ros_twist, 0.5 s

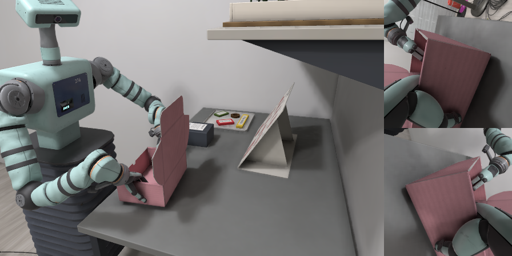R 474 -196 38, 51 0 -86, -3 100 -2, 4, tips 13 28 104, 17 45 105, 4 45 105. L 467 38 35, 52 2 -86, -5 100 0, 4, tips 13 -28 104, 19 -45 105, 4 -45 105. Base. Camera 855 -832 578, -30 87 -39, 95 31 -3

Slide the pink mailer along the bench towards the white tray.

right_twist: {linear: {x: 0.000, y: 0.003, z: 0.000}, angular: {x: 0.00, y: 0.00, z: 0.00}}
right_gripper: {position: 0.000}
right_thumb: {thumb_x: 0.000, thumb_y: 0.000, thumb_z: 0.000}
right_index: {index_x: 0.000, index_y: 0.000, index_z: 0.000}
right_middle: {middle_x: 0.000, middle_y: 0.000, middle_z: 0.000}
left_twist: {linear: {x: 0.001, y: 0.003, z: 0.000}, angular: {x: 0.00, y: 0.00, z: 0.00}}
left_gripper: {position: 0.000}
left_thumb: {thumb_x: 0.000, thumb_y: 0.000, thumb_z: 0.000}
left_index: {index_x: 0.000, index_y: 0.000, index_z: 0.000}
left_middle: {middle_x: 0.000, middle_y: 0.000, middle_z: 0.000}
cmd_vel: {linear: {x: 0.061, y: 0.238}, angular: {z: -0.110}}
